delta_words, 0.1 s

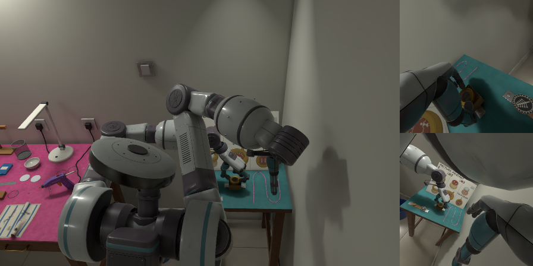R 194 763 751, 0 100 0, 19 0 98, 119, tips 21 -14 152, 30 130 154, 6 130 155. L 86 1104 1061, 0 100 1, -92 0 39, 26, tips 28 -27 133, 25 -89 136, 9 -56 78. Base. Camera 1145, -5 60 80, 100 8 0

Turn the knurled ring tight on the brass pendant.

R right 0 L down 3 near 1 cw 10 close 15t497490498i502511496m500501501 B500500500
